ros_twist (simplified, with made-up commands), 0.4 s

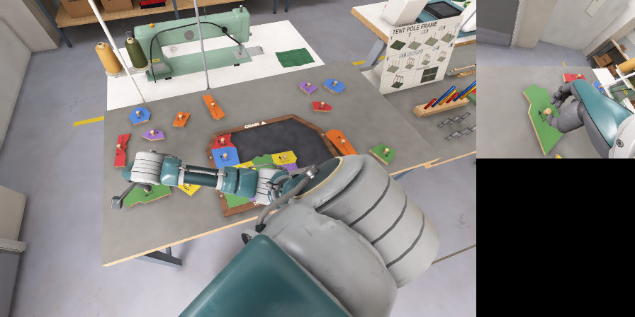R 518 -16 52, -1 1 -100, 96 26 0, 22, tips 15 28 124, 23 65 125, 6 65 125, -10 40 66, -21 39 60. Base. Head -44 59. Camera 101 -50 697, 36 -36 -86, -70 -72 0

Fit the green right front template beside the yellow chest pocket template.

twist: {linear: {x: 0.002, y: 0.000, z: -0.053}, angular: {x: 0.00, y: 0.00, z: 0.00}}
gripper: {position: 0.017}
thumb: {thumb_x: 0.000, thumb_y: 0.007, thumb_z: 0.000}
index: {index_x: 0.000, index_y: -0.007, index_z: 0.000}
middle: {middle_x: 0.000, middle_y: -0.007, middle_z: 0.000}
ring: {ring_x: 0.000, ring_y: 0.000, ring_z: 0.000}
little: {little_x: 0.000, little_y: 0.000, little_z: 0.000}
cmd_vel: {linear: {x: 0.000, y: 0.000}, angular: {z: 0.000}}
head: {pan: 0.00, tilt: 0.00}
